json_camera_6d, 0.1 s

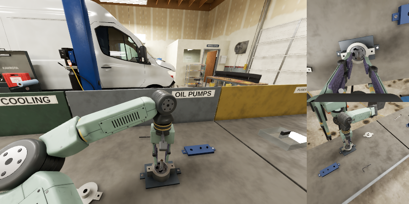R 33 229 422, 0 94 35, 100 1 -5, 31. Base. Camera 465, 0 -94 -35
{"arm": {"position": [0.033, 0.229, 0.422], "rotation": [0.047, -0.348, 0.936, 0.999, 0.014, -0.045], "gripper": 0.031}, "base": [0.000, 0.000, 0.000]}

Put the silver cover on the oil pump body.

{"arm": {"position": [0.015, 0.214, 0.413], "rotation": [0.030, -0.348, 0.937, 1.000, 0.008, -0.029], "gripper": 0.050}, "base": [0.000, 0.000, 0.000]}
